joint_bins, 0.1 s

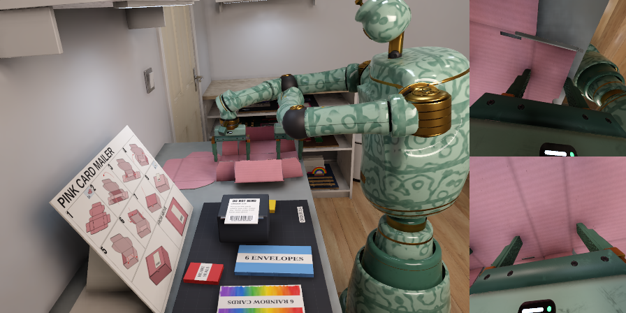R joints 92 21 -85 68 117 -108 -10, 597 -141 15, 1 0 -100, 100 2 1, 109. L joints 92 -12 -92 84 115 -108 40, 386 -139 14, 4 0 -100, -100 -1 -4, 66. Torso joints 290. Base. Camera 463 1157 546, 9 -92 -37, -100 -7 -7

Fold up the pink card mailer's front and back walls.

128 128 128 128 128 128 128 254 130 128 129 128 130 127 128 152 128 128 128 128
